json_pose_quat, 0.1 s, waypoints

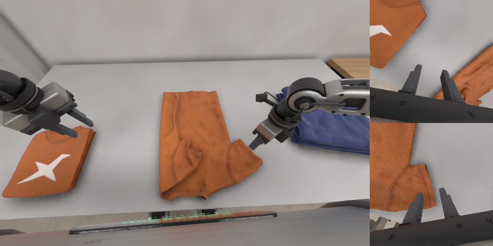R 304 -264 858, -6 10 -99, 49 -87 -12, 33. L 337 268 962, 11 -18 -98, 53 -82 21, 39. Base. Head -4 55. Camera 112 -5 1277, 57 -4 -82, -7 -100 0
{"right": {"position": [0.304, -0.264, 0.858], "rotation": [0.055, -0.966, -0.253, 0.018], "gripper": 0.033}, "left": {"position": [0.337, 0.268, 0.962], "rotation": [0.102, 0.955, 0.278, 0.029], "gripper": 0.039}, "base": [0.000, 0.000, 0.000], "head": [-0.069, 0.959]}

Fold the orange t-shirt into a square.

{"right": {"position": [0.301, -0.255, 0.840], "rotation": [0.055, -0.964, -0.261, 0.018]}, "left": {"position": [0.338, 0.267, 0.962]}, "head": [-0.069, 0.957]}
